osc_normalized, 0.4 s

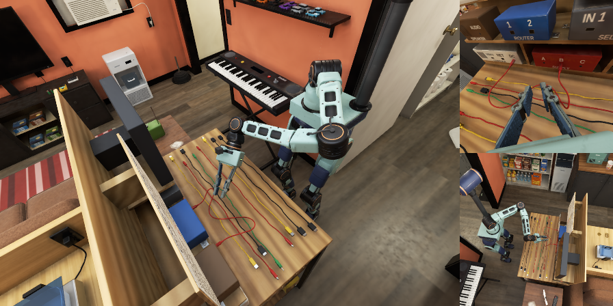R 615 19 109, 68 33 -65, 44 -90 1, 23. Base. Camera 800 487 889, -32 -58 -74, -80 59 -11

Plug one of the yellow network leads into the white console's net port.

[-0.012, 0.351, 0.039, 0.004, -0.005, 0.428, 0.67, 0.000, 0.000, 0.000]
